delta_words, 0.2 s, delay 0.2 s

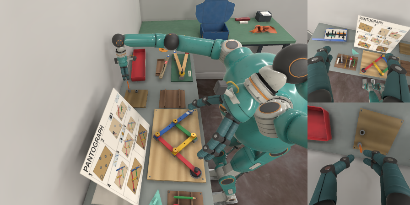R -217 682 985, 1 100 -2, 18 -2 -98, 21, tips 0 -19 146, 12 19 146, -12 19 147. L 89 374 305, -68 74 0, -6 -6 100, 126, tips 0 75 145, 12 -74 147, -12 -74 147. Base. Camera 809, -4 68 73, 100 6 0

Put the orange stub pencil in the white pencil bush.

R down 3 near 3 tipaway 0 open 1t500499500i500500500m500500500 L right 0 B500500500
